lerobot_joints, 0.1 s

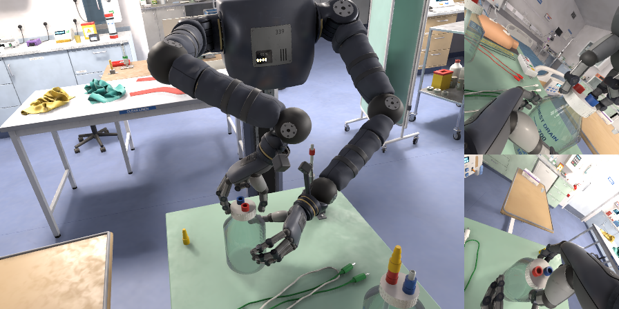R joints 92 15 -113 74 88 -105 164, 552 -167 169, 0 -1 -100, -28 -96 1, 60, tips 13 11 124, 26 85 126, 7 87 126, -10 43 56, -22 41 51. L joints 48 13 -90 65 72 12 64, 559 -151 80, -7 -96 -26, -100 7 0, 96, tips 14 14 122, 21 -99 126, 5 -100 126, -13 -97 122, -28 -97 106. Torso joints 770. Base. Camera 1173 -233 652, -87 7 -48, 12 99 -8
{"right_j1.pos": 91.9, "right_j2.pos": 15.2, "right_j3.pos": -113.2, "right_j4.pos": 74.3, "right_j5.pos": 88.2, "right_j6.pos": -104.7, "right_j7.pos": 164.0, "right_grip.pos": 62, "right_thumb_x.pos": 13.3, "right_thumb_y.pos": 10.9, "right_thumb_z.pos": 124.3, "right_index_x.pos": 25.7, "right_index_y.pos": 84.8, "right_index_z.pos": 125.9, "right_middle_x.pos": 6.8, "right_middle_y.pos": 86.6, "right_middle_z.pos": 125.9, "right_ring_x.pos": -10.0, "right_ring_y.pos": 42.6, "right_ring_z.pos": 56.0, "right_little_x.pos": -21.9, "right_little_y.pos": 41.4, "right_little_z.pos": 50.8, "left_j1.pos": 48.3, "left_j2.pos": 13.2, "left_j3.pos": -89.9, "left_j4.pos": 65.4, "left_j5.pos": 72.5, "left_j6.pos": 12.5, "left_j7.pos": 64.1, "left_grip.pos": 100, "left_thumb_x.pos": 13.9, "left_thumb_y.pos": 14.2, "left_thumb_z.pos": 121.9, "left_index_x.pos": 20.7, "left_index_y.pos": -99.1, "left_index_z.pos": 126.2, "left_middle_x.pos": 4.8, "left_middle_y.pos": -100.0, "left_middle_z.pos": 126.4, "left_ring_x.pos": -13.0, "left_ring_y.pos": -96.6, "left_ring_z.pos": 121.9, "left_little_x.pos": -27.5, "left_little_y.pos": -96.7, "left_little_z.pos": 106.3, "t1.pos": 770.3, "forward.pos": 0.0, "left.pos": 0.0, "turn_left.pos": 0.0}

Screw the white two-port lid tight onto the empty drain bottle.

{"right_j1.pos": 94.5, "right_j2.pos": 15.1, "right_j3.pos": -114.4, "right_j4.pos": 75.1, "right_j5.pos": 90.4, "right_j6.pos": -104.6, "right_j7.pos": 163.8, "right_grip.pos": 91, "right_thumb_x.pos": 14.3, "right_thumb_y.pos": -3.0, "right_thumb_z.pos": 124.4, "right_index_x.pos": 23.6, "right_index_y.pos": 100.2, "right_index_z.pos": 124.8, "right_middle_x.pos": 5.8, "right_middle_y.pos": 102.9, "right_middle_z.pos": 124.9, "right_ring_x.pos": -9.9, "right_ring_y.pos": 40.5, "right_ring_z.pos": 60.7, "right_little_x.pos": -21.4, "right_little_y.pos": 39.8, "right_little_z.pos": 55.4, "left_j1.pos": 49.6, "left_j2.pos": 16.2, "left_j3.pos": -92.0, "left_j4.pos": 67.4, "left_j5.pos": 71.6, "left_j6.pos": 14.0, "left_j7.pos": 66.8, "left_grip.pos": 100, "left_thumb_x.pos": 15.0, "left_thumb_y.pos": 28.1, "left_thumb_z.pos": 113.7, "left_index_x.pos": 20.7, "left_index_y.pos": -120.2, "left_index_z.pos": 115.0, "left_middle_x.pos": 4.3, "left_middle_y.pos": -119.0, "left_middle_z.pos": 117.3, "left_ring_x.pos": -12.5, "left_ring_y.pos": -119.6, "left_ring_z.pos": 113.4, "left_little_x.pos": -27.9, "left_little_y.pos": -117.4, "left_little_z.pos": 91.8, "t1.pos": 770.1, "forward.pos": -0.1, "left.pos": 0.0, "turn_left.pos": 0.0}
